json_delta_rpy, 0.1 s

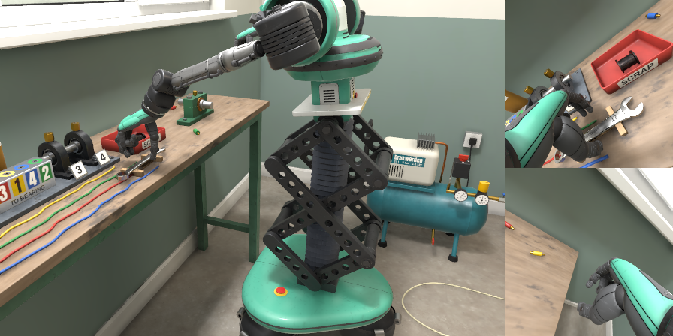R 418 -348 966, 6 -1 -100, 98 -17 6, 17, tips 15 24 125, 15 69 125, 6 44 75, -10 40 66, -21 39 60. L 392 419 837, 2 -1 -100, -100 -5 -2, 53, tips 15 -13 124, 24 -81 126, 6 -82 125, -10 -40 66, -22 -39 59. Base. Camera -222 1234 1227, 32 -86 -40, -93 -36 1

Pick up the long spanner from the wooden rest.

{"right": {"grip": 0.17}, "left": {"position": {"x": -0.8, "y": 0.3, "z": -5.6}}}
